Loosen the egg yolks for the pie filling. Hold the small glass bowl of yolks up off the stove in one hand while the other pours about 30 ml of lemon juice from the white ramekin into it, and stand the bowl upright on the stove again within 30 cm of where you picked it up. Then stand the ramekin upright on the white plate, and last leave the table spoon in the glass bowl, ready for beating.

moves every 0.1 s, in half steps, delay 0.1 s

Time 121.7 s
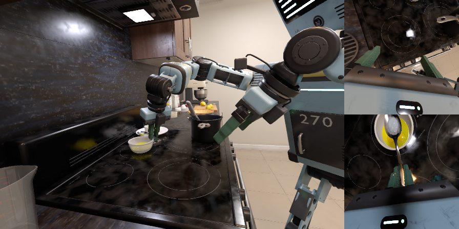C511 R478554412481594528580498560013e534485456 L533531348455576546571500570110e614523280

hold
hold
hold
hold
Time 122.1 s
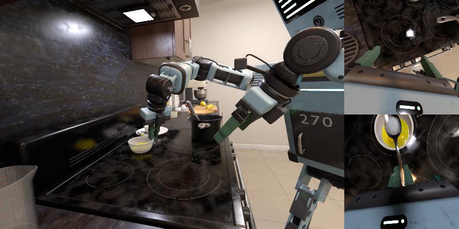C511 R478554412481594528580498560013e534485456 L533531348455576546571500570110e614523280

hold
hold
hold
hold
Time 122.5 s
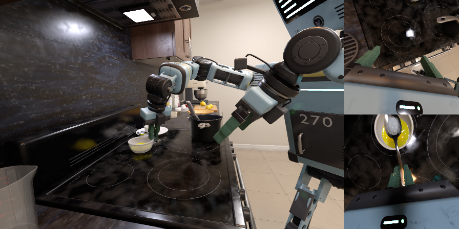C511 R478554412481594528580498560013e534485456 L533531348455576546571500570110e614523280

hold
hold
hold
hold
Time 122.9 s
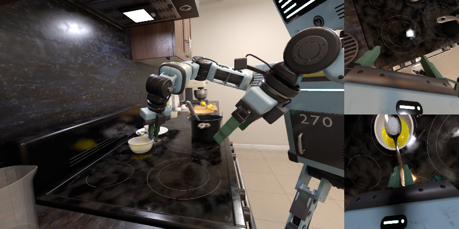C511 R478554412481594528580498560013e534485456 L533531348455576546571500570110e614523280

R498502502496500498500
R496504503493500493500
R493508509485500488500
R493512511480500485500
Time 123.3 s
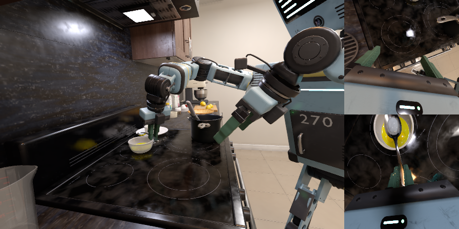C511 R477555412483595526580498560013e534485457 L533531348455576546571500570110e614523280

R490512513478500485500
R491512511478500485500
R493512509482500486500
R493512507485500490500
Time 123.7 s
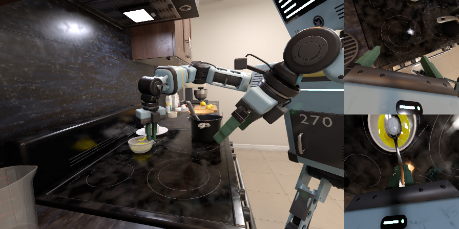C511 R475558415496600508580498560013e533491462 L533531348455576546571500570110e614523280

R495516505491500493500
R497518506 L500500500
R498516502
R498512502500500500527
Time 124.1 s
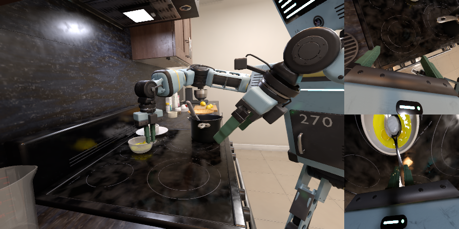C511 R474561416500600503580498560013e533493463 L533531348455576546571500570110e614523280

R500506500
R500502500
hold
hold
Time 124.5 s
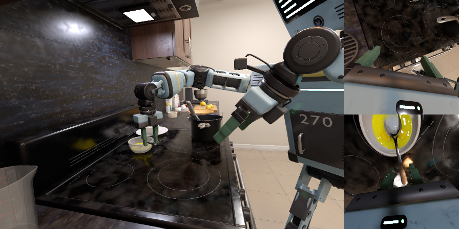C511 R474563416500600503580498560040e533493463 L533531348455576546571500570110e614523280

R500494500
R500484500
R500470500
R502458498500500500540
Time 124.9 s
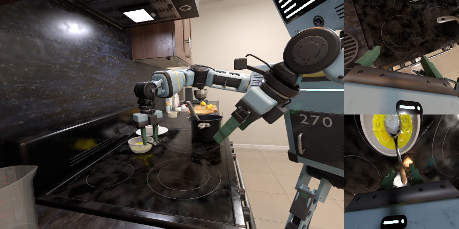C511 R474560416500600503580498560040e533492463 L533531348455576546571500570110e614523280

R502446496500500500540e504484501
R505438495500500500540e504484501
R510438487500500500540
R515440480500500500537
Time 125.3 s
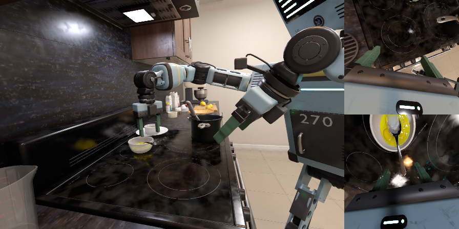C511 R475550415500600503580498560073e534489463 L533531348455576546571500570110e614523280

R519450476
R517460476
R512476481
R507486489
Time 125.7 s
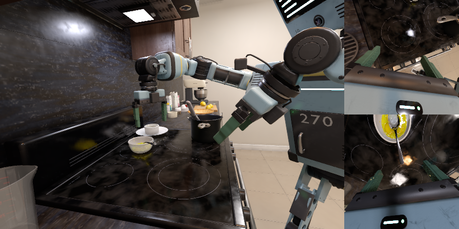C511 R478539411500600503580498560110e535484461 L533532348455576546571500570110e614523280

R504494497
hold
hold
hold
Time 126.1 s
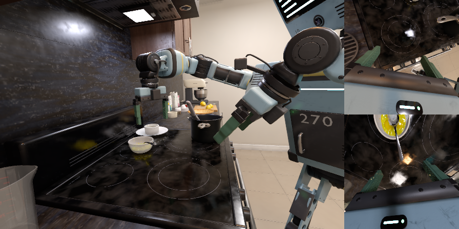C511 R479537409500600503580498560110e536482461 L533531348455576546571500570110e614523280

hold
hold
hold
hold
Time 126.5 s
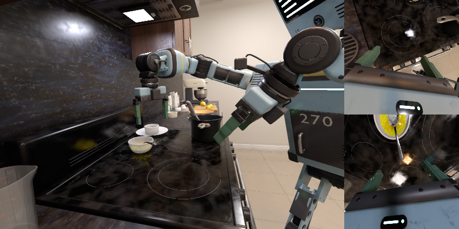C511 R479537409500600503580498560110e536482461 L533531348455576546571500570110e614523280

hold
hold
hold
hold
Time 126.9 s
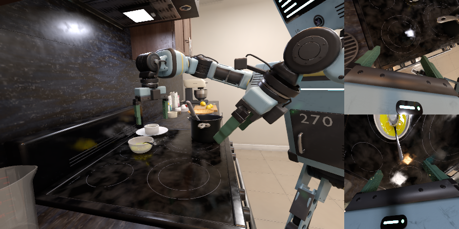C511 R479537409500600503580498560110e536483461 L533531348455576546571500570110e614523280

hold
hold
hold
hold
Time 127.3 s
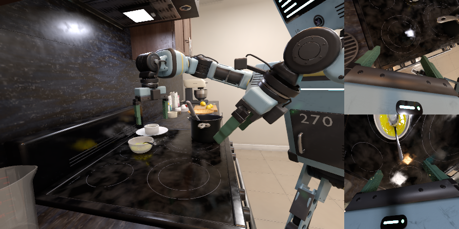C511 R479537409500600503580498560110e536483461 L533531348455576546571500570110e614523280

hold
hold
hold
hold
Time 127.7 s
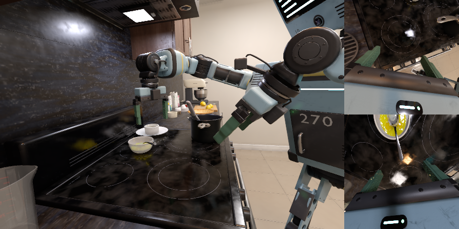C511 R479537409500600503580498560110e536483461 L533531348455576546571500570110e614523280

hold
hold
hold
hold
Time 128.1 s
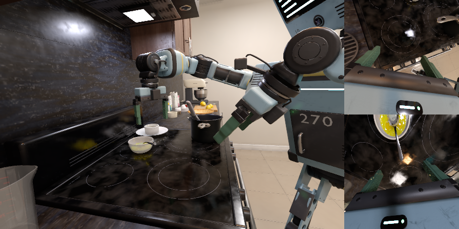C511 R479537409500600503580498560110e536483461 L533531348455576546571500570110e614523280

hold
hold
hold
hold
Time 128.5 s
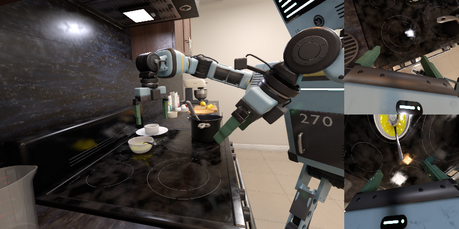C511 R479537409500600503580498560110e536482461 L533531348455576546571500570110e614523280

hold
hold
hold
hold
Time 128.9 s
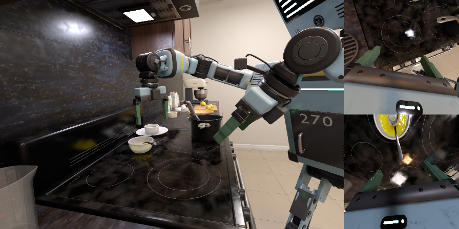C511 R479537409500600503580498560110e536482461 L533531348455576546571500570110e614523280

hold
hold
hold
hold
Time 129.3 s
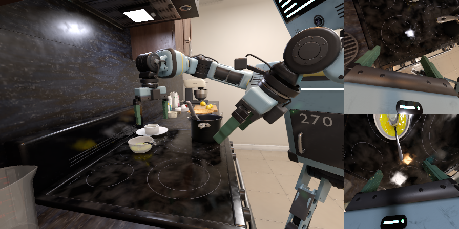C511 R479537409500600503580498560110e536482461 L533531348455576546571500570110e614523280

hold
hold
hold
hold
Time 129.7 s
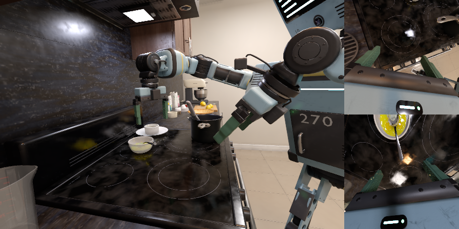C511 R479537409500600503580498560110e536482461 L533531348455576546571500570110e614523280

hold
hold
hold
hold
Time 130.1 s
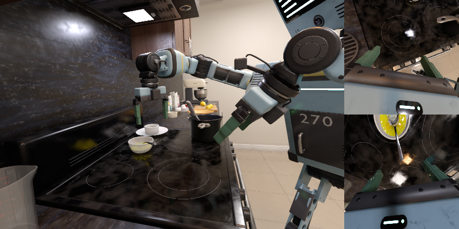C511 R479537409500600503580498560110e536483461 L533531348455576546571500570110e614523280

hold
hold
hold
hold
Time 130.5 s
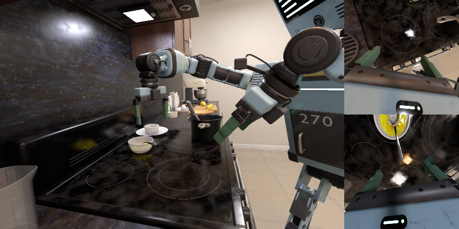C511 R479537409500600503580498560110e536483461 L533531348455576546571500570110e614523280

hold
hold
hold
hold
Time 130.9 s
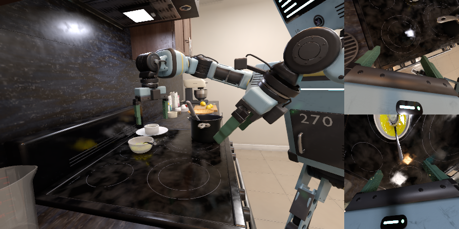C511 R479537409500600503580498560110e536482461 L533531348455576546571500570110e614523280

hold
hold
hold
hold
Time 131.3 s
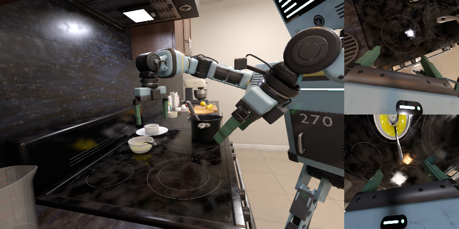C511 R479537409500600503580498560110e536482461 L533531348455576546571500570110e614523280

hold
hold
hold
hold
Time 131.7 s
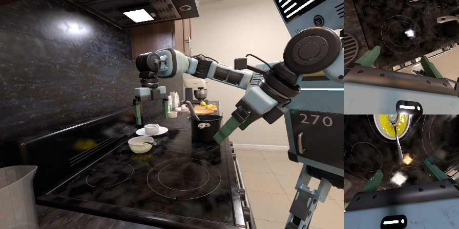C511 R479537409500600503580498560110e536482461 L533531348455576546571500570110e614523280

hold
hold
hold
hold
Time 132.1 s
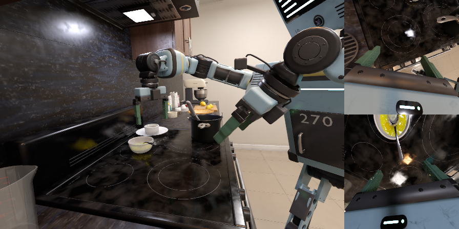C511 R479537409500600503580498560110e536482461 L533531348455576546571500570110e614523280

hold
hold
hold
hold
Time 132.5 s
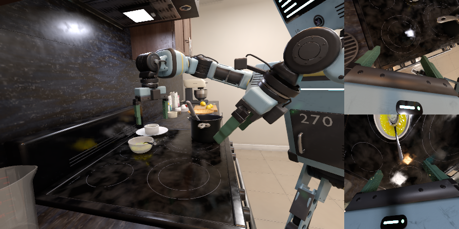C511 R479537409500600503580498560110e536482461 L533531348455576546571500570110e614523280

hold
hold
hold
hold
